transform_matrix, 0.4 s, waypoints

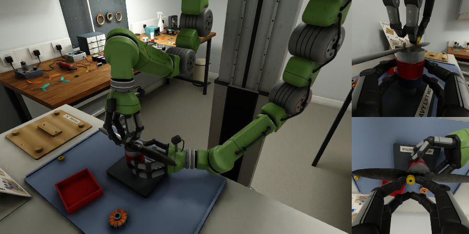R 486 -171 162, 20 3 -98, -13 99 0, 13, tips 18 -14 147, 18 16 147, -18 5 143, -18 -6 143. L 466 -147 86, 51 -86 0, -86 -51 0, 49, tips 19 32 146, 18 -33 146, -18 -34 146, -18 33 146. Base. Camera 784 212 549, -69 -46 -56, -56 83 0
right matrix: -0.972 -0.128 0.196 0.486 -0.125 0.992 0.026 -0.171 -0.198 0.000 -0.980 0.162; gripper: 0.013; thumb: 0.018 -0.014 0.147; index: 0.018 0.016 0.147; middle: -0.018 0.005 0.143; ring: -0.018 -0.006 0.143
left matrix: 0.000 -0.858 0.514 0.466 0.000 -0.514 -0.858 -0.147 1.000 0.000 0.000 0.086; gripper: 0.049; thumb: 0.019 0.032 0.146; index: 0.018 -0.033 0.146; middle: -0.018 -0.034 0.146; ring: -0.018 0.033 0.146
base: 0.000 0.000 0.000

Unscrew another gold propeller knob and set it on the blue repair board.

right matrix: -0.466 -0.880 0.091 0.477 -0.863 0.474 0.172 -0.158 -0.195 0.002 -0.981 0.162; gripper: 0.000; thumb: 0.018 0.004 0.139; index: 0.018 -0.009 0.136; middle: -0.018 -0.007 0.136; ring: -0.018 0.006 0.136
left matrix: 0.000 -0.859 0.512 0.466 0.000 -0.512 -0.859 -0.146 1.000 0.000 0.000 0.085; gripper: 0.034; thumb: 0.019 -0.001 0.133; index: 0.019 0.014 0.125; middle: -0.017 0.014 0.123; ring: -0.017 -0.013 0.125
